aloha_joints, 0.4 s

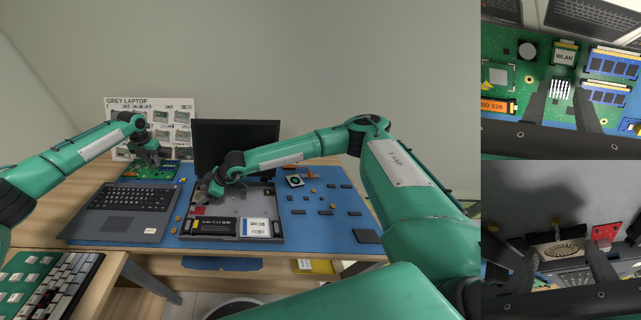R joints 90 31 -107 111 -103 34 10, 536 40 830, 16 63 -76, -97 25 0, 59. L joints 82 31 -82 65 83 -90 19, 744 244 848, 0 -1 -100, -26 -97 1, 32. Torso joints 543. Base. Camera 138 -18 1341, 73 -17 -66, -23 -97 0
[1.435, 0.533, -1.431, 1.134, 1.444, -1.575, 0.334, 0.29, 1.574, 0.534, -1.876, 1.935, -1.796, 0.589, 0.172, 0.53, 0.543, 0.000, 0.000, 0.000]

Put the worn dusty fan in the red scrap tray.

[1.468, 0.537, -1.412, 1.152, 1.456, -1.622, 0.308, 0.23, 1.572, 0.532, -1.876, 1.933, -1.798, 0.590, 0.172, 0.44, 0.542, 0.000, 0.000, 0.000]
